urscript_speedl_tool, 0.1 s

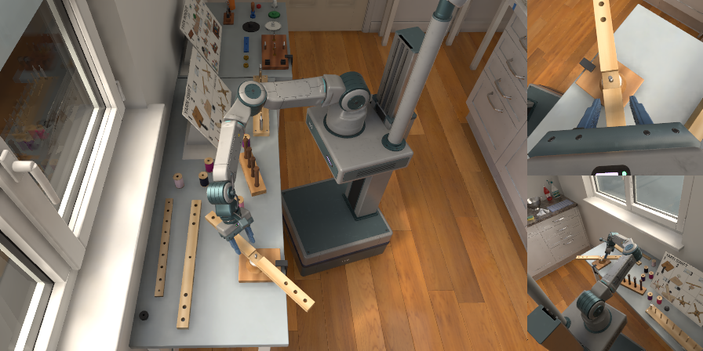R -58 1209 634, 31 90 -32, -73 0 -68, 52. Base. Camera 2065, 0 79 61, 100 0 0

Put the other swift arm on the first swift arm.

speedl(in_tool([-0.105, 0.109, -0.082, -0.29, 0.10, 0.58]), a=5)
rq_move(135)
set_base([0.000, 0.000, 0.00])
